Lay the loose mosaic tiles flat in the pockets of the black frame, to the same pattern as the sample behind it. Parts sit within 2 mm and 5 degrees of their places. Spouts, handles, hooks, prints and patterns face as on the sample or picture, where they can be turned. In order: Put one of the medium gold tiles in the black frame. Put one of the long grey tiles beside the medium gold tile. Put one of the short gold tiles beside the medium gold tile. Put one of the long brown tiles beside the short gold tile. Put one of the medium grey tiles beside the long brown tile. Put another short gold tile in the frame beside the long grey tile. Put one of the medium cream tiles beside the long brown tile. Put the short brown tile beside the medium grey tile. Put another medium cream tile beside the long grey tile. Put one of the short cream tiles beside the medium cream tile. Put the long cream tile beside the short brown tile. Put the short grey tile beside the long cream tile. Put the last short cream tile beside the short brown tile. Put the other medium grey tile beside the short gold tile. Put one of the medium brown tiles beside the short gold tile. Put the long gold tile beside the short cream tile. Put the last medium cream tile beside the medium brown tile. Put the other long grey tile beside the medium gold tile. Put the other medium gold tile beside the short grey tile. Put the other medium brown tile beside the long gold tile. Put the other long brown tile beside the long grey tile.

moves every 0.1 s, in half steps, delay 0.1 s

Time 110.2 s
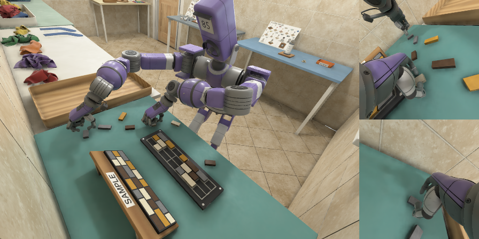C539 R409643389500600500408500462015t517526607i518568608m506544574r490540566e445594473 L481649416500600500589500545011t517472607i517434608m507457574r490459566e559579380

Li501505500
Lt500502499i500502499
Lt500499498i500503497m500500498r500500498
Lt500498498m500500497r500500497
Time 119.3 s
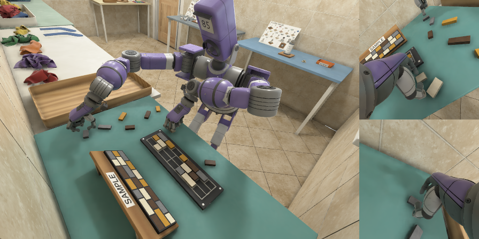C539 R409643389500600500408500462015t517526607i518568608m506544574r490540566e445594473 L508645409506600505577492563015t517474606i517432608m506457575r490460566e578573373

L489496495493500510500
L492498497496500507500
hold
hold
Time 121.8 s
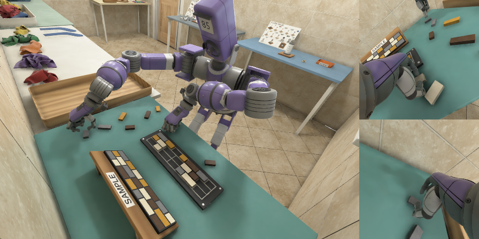C539 R409643389500600500408500462015t517526607i518568608m506544574r490540566e445594473 L505649407500600500577500564008t518470606i518437608m507457572r490460564e576576373

Lm500500497r500500497
Lm500500497r500500497
L500498500
L500490500m500500497r500499497
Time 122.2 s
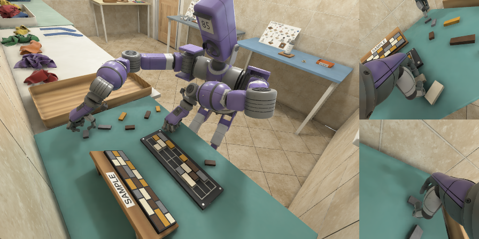C539 R409643389500600500408500462015t517526607i518568608m506544574r490540566e445594473 L505649407500600500577500564008t518470607i518438608m506456568r490460560e576576373

L501480498
L508472484m500500497r500499498
L518464466500498500500
L531460444501498498500m500499498r500499499
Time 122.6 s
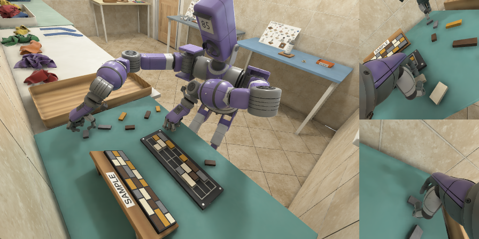C539 R409643389500600500408500462015t517526607i518568608m506544574r490540566e445594473 L506644405500600500577500564008t518470607i518438608m506456565r490458557e578574373

L542458424502498497500e593482488
L549468410502498497500e603492490
L551482404502498497500e602506492
L551494404502498497500e595518495
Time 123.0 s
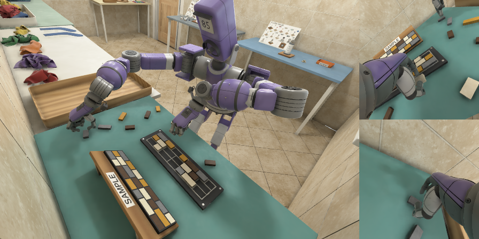C539 R409643389500600500408500462015t517526607i518568608m506544574r490540566e445594473 L515637389502600502576497565008t518470607i518438608m506455563r490458556e597571370

L550498406502498497500e584516501
L553502403502498497500
L552500402502498497500
L552500402502496497500
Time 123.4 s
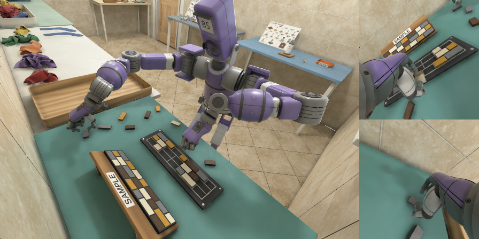C539 R409643389500600500408500462015t517526607i518568608m506544574r490540566e445594473 L526636369504600504575494566008t518470607i518438608m506455563r490458556e615575370

L552500405
L551500407501498496500e539510510
L550502408501498496500
L543510418502498497500
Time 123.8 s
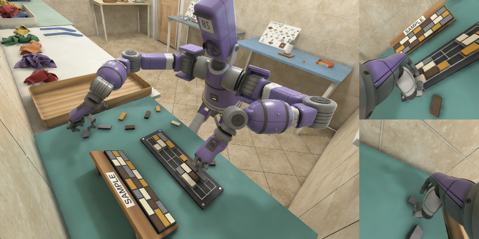C539 R409643389500600500408500462015t517526607i518568608m506544574r490540566e445594473 L537636348506600506573491567008t518470607i518438608m506455563r490458556e626579372

L535522434
L523522455
L514514476
L507506490
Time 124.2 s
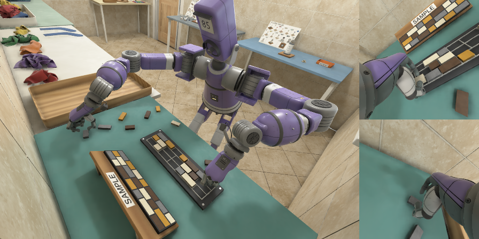C539 R409643389500600500408500462015t517526607i518568608m506544574r490540566e445594473 L544640336507599507573490568008t518470607i518438608m506455563r490458556e630582372

L502502497
hold
hold
L500500500
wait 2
R500510500 L500506500501500498500
R500520500 L500512500
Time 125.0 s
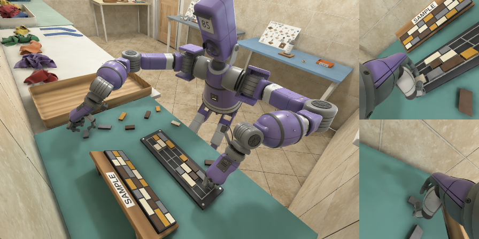C539 R409643389500600500408500462015t517526607i518568608m506544574r490540566e445594473 L545641335507600507573490568008t518470607i518438608m506455563r490458556e630583372

R500524500 L500516500
R500522500 L500516500
R502518501 L500514500
R500512500 L500510500
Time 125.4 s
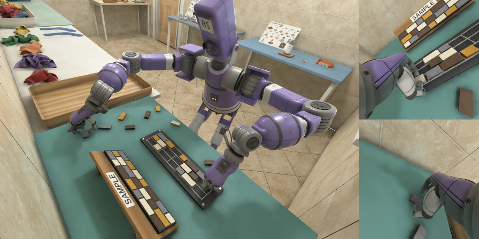C539 R409647389500600500408500462015t517526607i518568608m506544574r490540566e445596473 L545644335508599507573489568008t518470607i518438608m506455563r490458556e630584372

R500506500 L497504501
Rt500503500i500497500 L497504501
Rt500505500i500495500 L494504501t499495497r500499499
Ri500495500 L494504501t499496498i501506497
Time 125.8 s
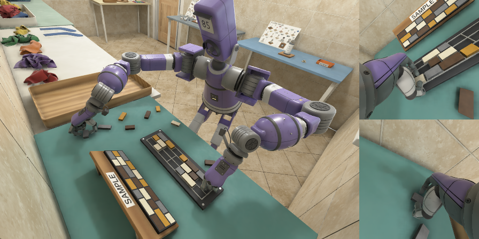C539 R409649389500600500408500462014t517526607i518568608m506544574r490540566e445597473 L544645335508599507573489568008t518470607i518438608m506455563r490458556e629584372

Ri500495500 Lt499499499i500502499r500500501
Rt500502499i500494499 Lt500501500i500499500r500501501
Rt500499499i500498499 Li500498500
R500500500501500498500t500501498i501497498m500500498r500500498 Lt501503500i500497500
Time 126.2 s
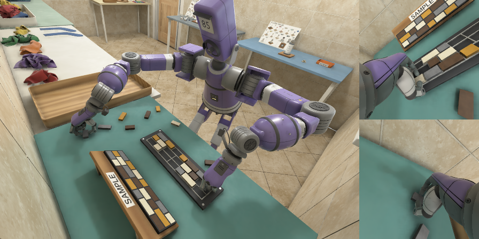C539 R409649389500600500408500462009t517530607i518563609m506544574r490540566e445597473 L544645335508599507573489568009t517470607i518437608m506455563r490457556e629585372

Rt500502498m501500497r500500497 Lt500503500
R500500500t501504498i501496498m501500497r500500497 Lt500504500i500496500
Rt501505498i501495498m500500497r500500497 Lt500502500m500501505r500501504
Ri500494497m500500497r500500497 Lm500500506r500502506
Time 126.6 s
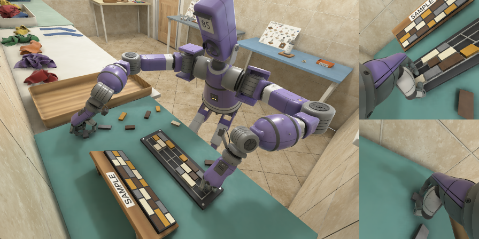C539 R409649389500600500408501462008t518530606i518563608m507544571r490540563e445597473 L544645335508599507573489568014t517474607i518434608m506455563r490458557e629585372

Rt500506498i501493497m500500497r500500497 Lm500500506r500502506
Lm500500506r500501505
Rt500506497m500500497r500501497 Li499500499
Lm500500503r500500502
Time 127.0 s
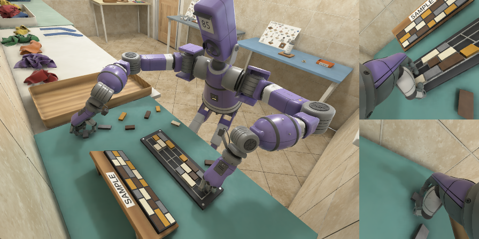C539 R409649389500600500408501462008t518530607i518562608m507544567r490541560e445597473 L544645335508599507573489568016t518475607i518432608m506456571r490460564e629585372

Rm500500497r500501498
Lm500500501r500500501
Rm500501498r500501498
hold
R500500500 L501498498
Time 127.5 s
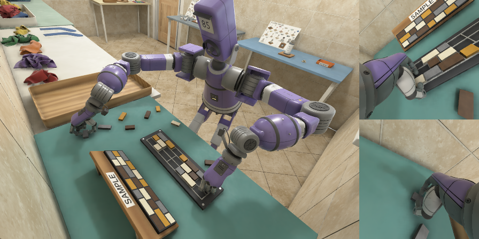C539 R409649389500600500408501462009t518530607i518563608m507544563r490542556e445597473 L544645335508599507573489568016t518475607i517432607m506456574r490460566e629585372

R500492500 L501490498e499490502
R503480499 L502482501500498500500
R516470498500498500500 L502474508500494500500
R534464496500496500500 L503470514499488502500
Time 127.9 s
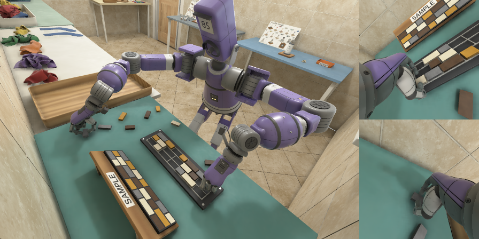C539 R410646389500600500408501462009t518530607i518563608m507545563r490543556e445596473 L544643336508599507572489568016t518475607i517432607m506456574r490460566e629583372

R558458496499492497500 L503480524498478503500
R579454493501488496500 L506492533498472503500
R594466494502486497500 L507500539497468501500
R599482492502486497500 L507502539497466501500
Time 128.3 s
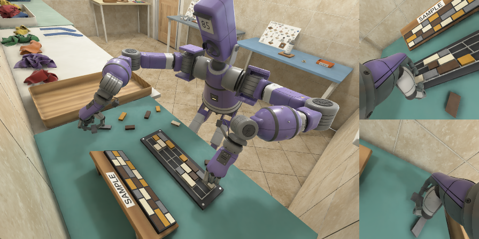C539 R423638388502600500410502456009t518530607i518563608m507545563r490543556e445593475 L545639341505600507560492579016t518475607i517432607m506456574r490460566e631582373

R600494491503488495500 L505502542496464502500e494486501
R598498491503488495500 L506500541496464502500
R599498492502486497500e507492478 L506498541496464502500
R599500492502486497500e509490477 L506500541496464502500
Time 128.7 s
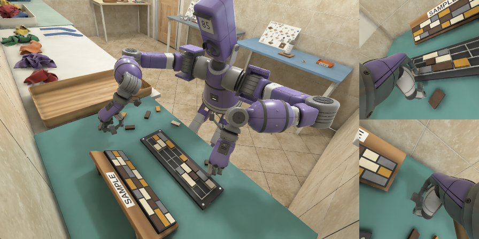C539 R444636386504600502415505448009t518530607i518563608m507545563r490543556e445591473 L546639350502600505538495593016t518475607i517432607m506456574r490460566e630579373

R600500491503486495500e511492469 L506500541494464501500
R598500491503486495500e514494466 L506502541497466501500
R598500491503486495500e517494461 L505508535497470501500
R598502491502488497500 L505516528497476501500
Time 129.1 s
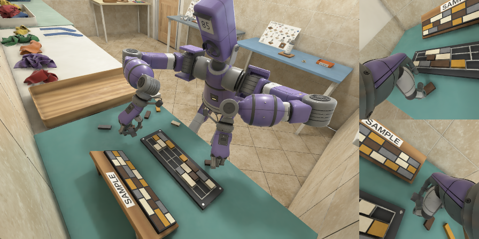C539 R465636385506600505421508439009t518530607i518563608m507545563r490543556e448589467 L547639358500600502513498599016t518475607i517432607m506456574r490460566e626577372

R587514493502490497500 L504518519498484499500
R568520496502490497500 L500512510498490499500
R543522498 L499508504
R524514497501496498500 L501504503
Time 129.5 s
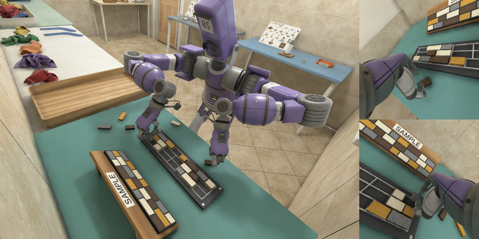C539 R482639384507599507426510434009t518530607i518563608m507545563r490543556e451590459 L548643361500600500502500600016t518475607i517432607m506456574r490460566e621577371

R513508499
hold
hold
hold
hold
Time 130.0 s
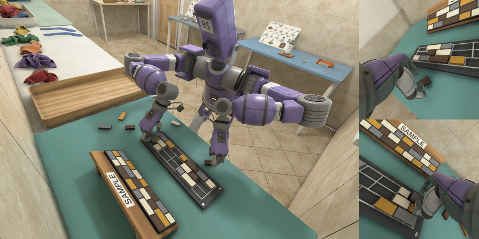C539 R484641384508599507427511433009t518530607i518563608m507545563r490543556e452591457 L548643362500600500502500600016t518475607i517432607m506456574r490460566e621577370

R501506498 L500510500
R500514500 L500520500
R500518500 L499526502
R500516500 L499522502502500501500
R502512501 L500516500
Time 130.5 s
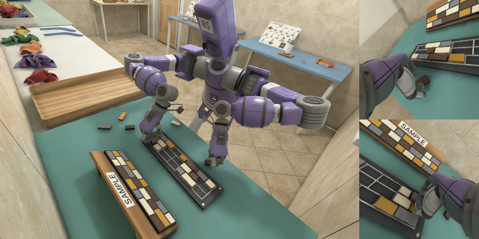C539 R484643383508599507427511433009t518530607i518563608m507545563r490543556e452592457 L548646362500600500502500600016t518475607i517432607m506456574r490460566e620579370

R502508501 L501510498
R501506498 L500508500
R501504496 Lt500497499i500503500
R499502494 Lt500495499i501505500
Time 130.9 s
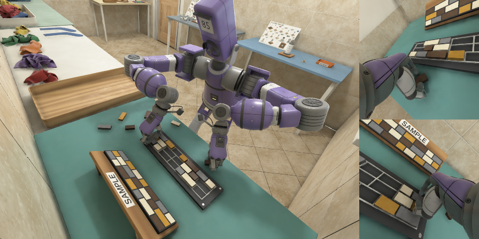C539 R485645383508599507427511433009t518530607i518563608m507545563r490543556e452593457 L548649362500600501502499600016t518475607i517432607m506456574r490460566e620580370

R499500494t500504498i501494497 Lt500495500
R501502496t500501499i500498499 Li501505500
R501502498t500499500i500501500 Li500505500
Rt500498500i500502500 Lt500502500i500501500
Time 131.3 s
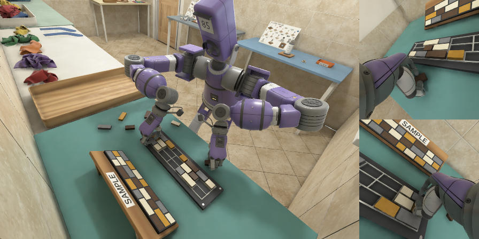C539 R484645382508599507427511433009t518530607i518563608m507545563r490543556e453593456 L548649362500600501502500600008t518470607i518437608m506456574r490460566e620581369

R499500502t500497500i500502500 Lt500499498i500502498m500500499r500500499
R499500502t499496500i499505500m500499504r500499503 Lt500497498i501503498m500500497r500500497
Rm500498507r500498506 Lt500498499
Rm500498507r500497506 Lt500496498i501505498m500500497r500500497
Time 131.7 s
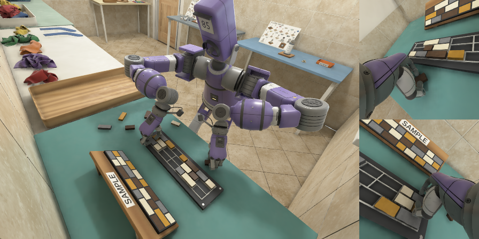C539 R484645383508599507427511433013t518527607i518565608m507544564r490542556e452593456 L548649362500600501502499600009t518471606i518438607m507456573r490460565e620580369

Rm500500506r500499506 Lt500495498i501506498m500500497r500500497
R500498500m500501504r500500504 L500498500i501507498m500500497
R500490500m500501503r500501503 L500490500i501508497m500500497r500500497
R499480502498500499500r500500502 L498482499
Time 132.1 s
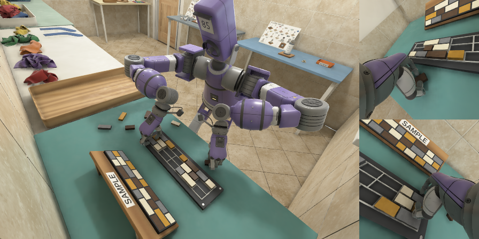C539 R484645383508599507427511433016t517525607i517568608m507543572r490540564e452593456 L548649362500600501502499600008t518470607i518438608m507456569r490460561e620580369

R490472510497504498500 L491472499500506500500t500494497m500500497r500499497
R479470520494512498500 L481464499501512498500e497476505
R465480534492520497500m500500501 L468458498503520499500m500500497r500499498e494472505
R452494545491526496500 L459456496503528499500
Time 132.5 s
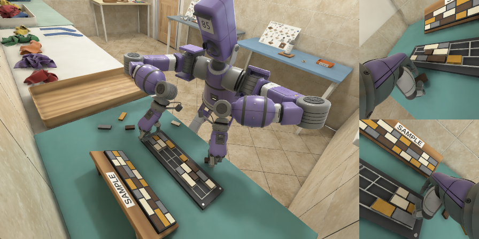C539 R482640385509599504424510436016t517525607i517568608m507544574r490540566e451591459 L546643362500600501507499600008t518470607i518438608m507456565r490459558e620578370

R444500554486532495500 L452466496504534501500
R445502557486534495500 L449482497506534499500m500499499r500498499
R442502557486534495500 L447494496506536499500
R441502559487534498500 L447498496503536499500
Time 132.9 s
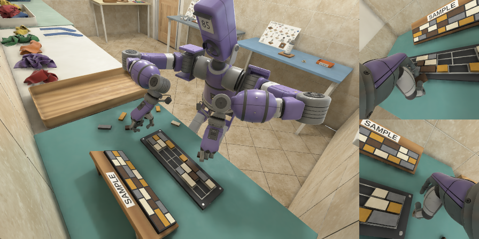C539 R472639395512599493412507453016t517525607i517568608m507544574r490540566e445593473 L537637361501600504529496596008t518470607i518438608m507456563r490458556e617574370

R442500557486534500500 L447500496503536499500
R444500558486534500500e491502574 L447500496504534498500e472500495
R444502558486534500500 L447500496504534498500e466498496
R445502557487532501500 L451502498504534498500e469502496
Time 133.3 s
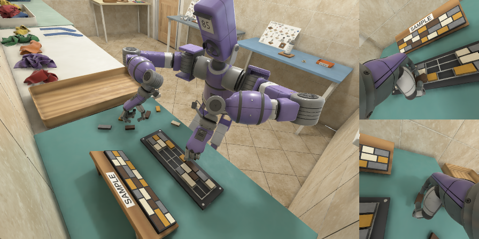C539 R459639407510597479403504476016t517525607i517568608m507544575r490540566e442594489 L525636360504600506553492585009t518470607i518438608m507455563r490457556e611575369

R444502558486534503500 L455514499503530499500e470512494
R446502555486532503500 L465524498503524499500e477514494
R454510546489528502500 L479522498501516498500
R463516537491522503500 L487512498500510500500
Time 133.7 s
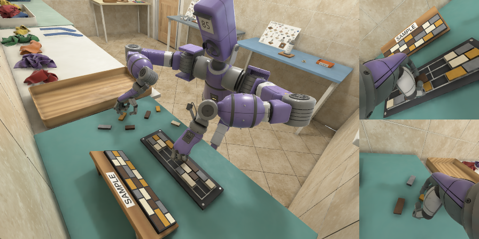C539 R447640418502595467400502499016t517525607i517568608m507544575r490540566e442596504 L516639360507599508570489571009t518470607i518438608m507455563r490457556e605577368

R476516525495516504500 L493508500
R485512514496510502500
hold
R498502503
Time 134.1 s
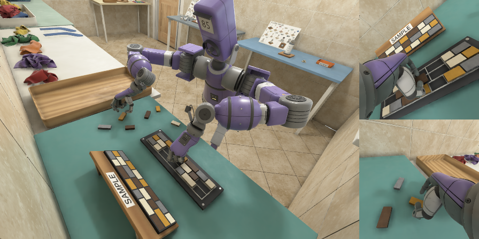C539 R441643424496593463401500512016t517525607i517568608m507544575r490540566e443597510 L514641360508599507573489568009t518470607i518438608m507455563r490457556e603578368

hold
R500500500
hold
hold
R500510500 L500506500
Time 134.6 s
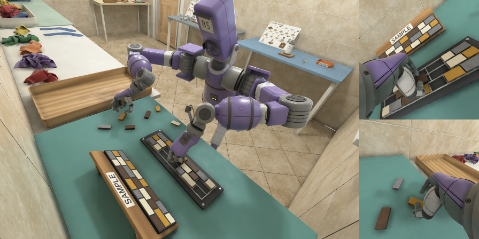C539 R440643424496593462401500512016t517525607i517568608m507544575r490540566e443598510 L514641360508599507573489568009t518470607i518438608m507455563r490457556e603578368

R500520500502502501500 L500512500
R500524500 L500516500
R500522500 L500516500
R500518500 L500514500
